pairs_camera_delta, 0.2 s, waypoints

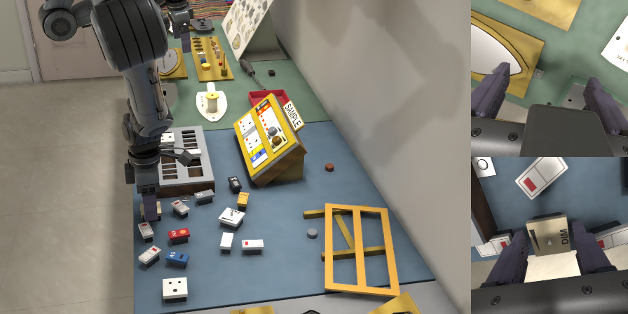R -195 113 1230, -1 84 54, 20 53 -82, 55. L -175 -379 1776, 6 75 66, 35 60 -71, 94. Base. Camera 789, 0 -84 -54

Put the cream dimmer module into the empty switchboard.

R: position x=+0 y=+0 z=+0 grip=-24 | L: position x=+0 y=+0 z=+0 | base forward=+0 left=+0 turn_left=+0.0
